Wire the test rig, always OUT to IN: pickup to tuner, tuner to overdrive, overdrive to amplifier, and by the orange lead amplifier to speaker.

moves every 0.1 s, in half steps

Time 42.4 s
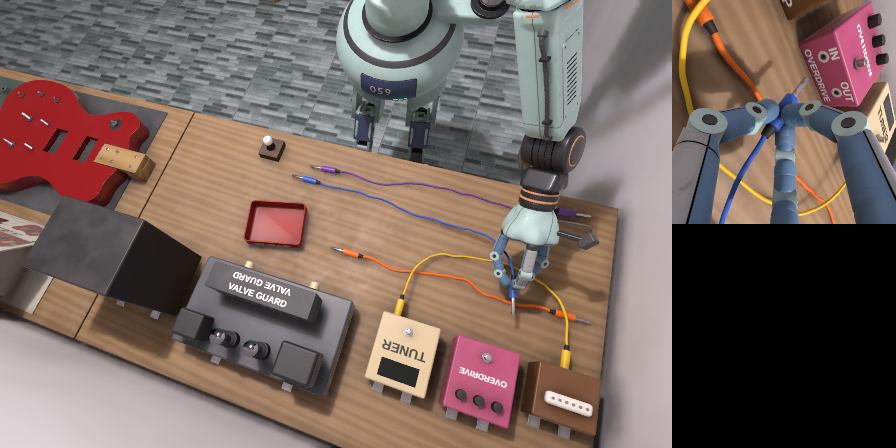C567 R559683290481564426408462491007t500486646i506503643m488508647e543571380

R491522455500516500500t500503498i502502501m502495498
R492522465
R493514480t500503498
Ri501500500
hold
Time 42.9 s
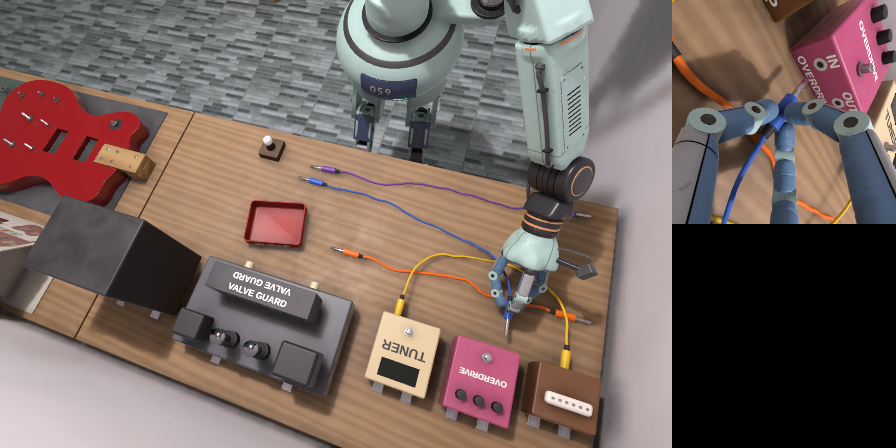C567 R557687283475564428408462498010t500486646i508505644m487508647e545578375

hold
R496500483500506500500
R493500467503510500500
R493500467503508500500
R492500478
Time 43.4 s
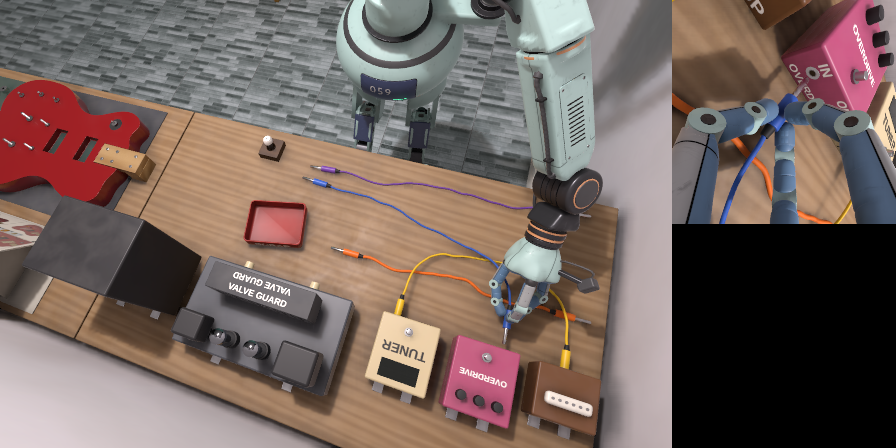C567 R556687278472565430408462502010t500486646i508505644m487508647e545581373

R494498484
R496498485
R496500485
R496500485
hold
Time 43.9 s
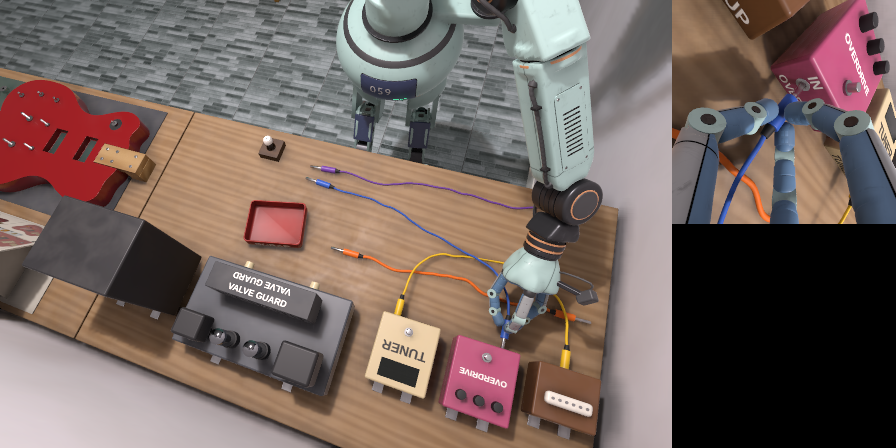C567 R554687274471565430408462502010t500486646i508505644m487508647e544583371

R499500498
hold
hold
R498506501490498503500t500502499m502498499
R498512504481496505500t500500501m501500500
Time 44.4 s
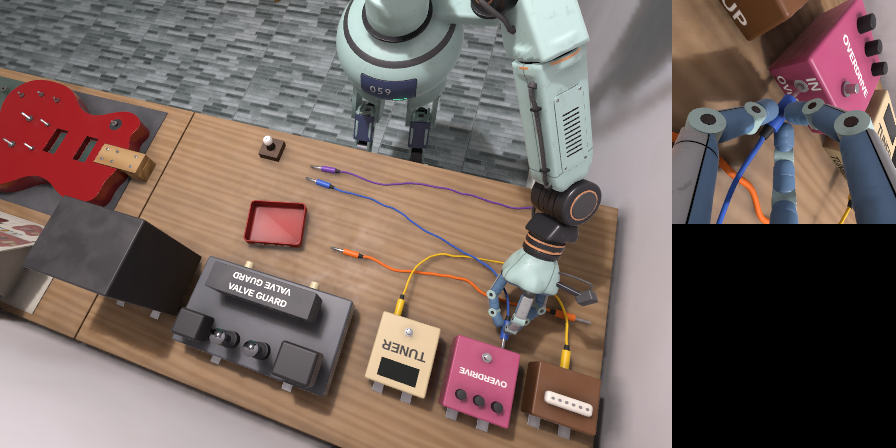C567 R554687273471563428408461503010t500486646i508505644m487508647e544584371

R500516506478496508500t500499500i501500500m499501500
R502514506476496509500i501501500m499500500
R502516506476496509500t500499499i502501500
R500514506478496508500i501501500
Rm499500500
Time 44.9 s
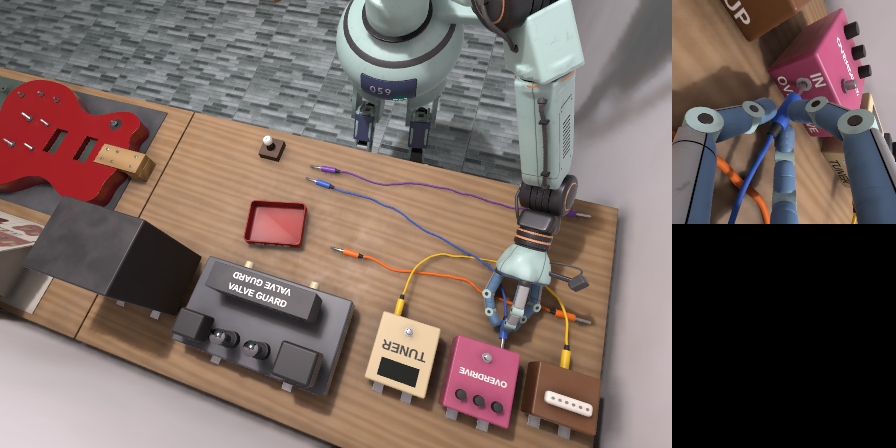C567 R554690275471544415411455508014t500484646i511506645m486509647e547590369

R498504501496498501500
R500504500498500501500
Ri497499499
R500502500i497498499
Rt500503501i502501501m506497499
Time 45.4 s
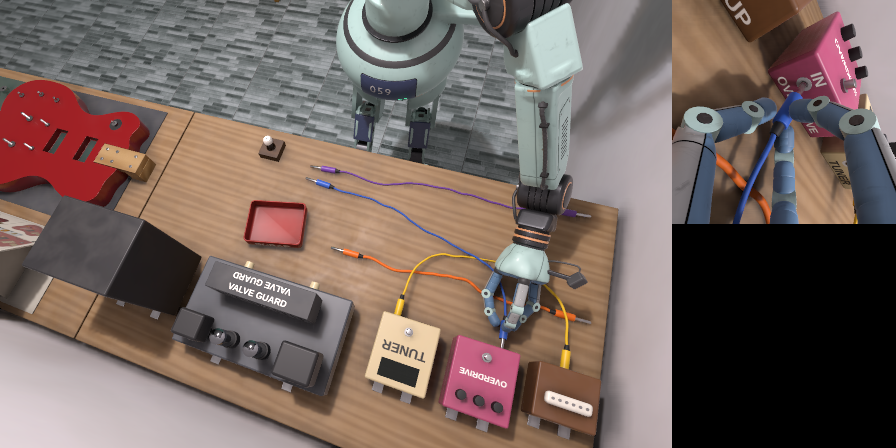C567 R554690275471542414411455508015t500484645i512507645m485509647e548591369

hold
Rt500503501i502502501m505497499
Rt500506497i492496496m509494495
Rt500520488i474485482m525485481
Rt500527481i466481471m533480470
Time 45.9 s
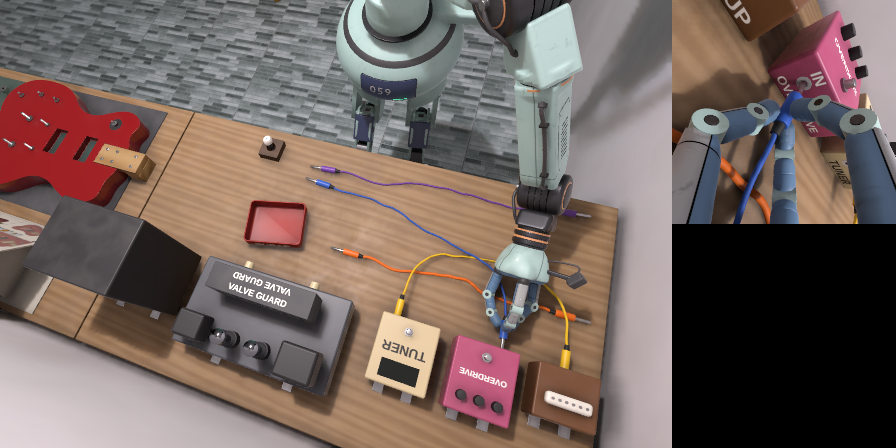C567 R554690275471542414411455508010t500488646i512507645m490507646e548591369

Rt500527480i465480469m534480468
R498500494t500529478i462478464m537478464
R495498488t500531475i460477458m539476458
R495498481t500532474i459476455m540476455
R492502475
